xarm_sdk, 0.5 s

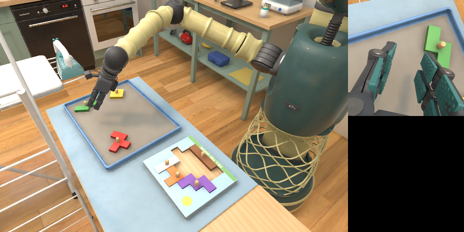R 826 -626 102, 36 -37 -85, -73 -69 -1, 40. Base. Camera 1201 143 732, -56 -49 -67, -66 75 0
arm.set_servo_cartesian([826.3, -626.1, 101.8, -179.5, -31.3, -46.7])
arm.set_gripper_position(301)
base.move(0.0, 0.0, 0.0)

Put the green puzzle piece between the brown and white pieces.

arm.set_servo_cartesian([825.8, -733.3, 88.2, -179.8, -31.4, -69.1])
base.move(-0.1, 0.0, 0.0)
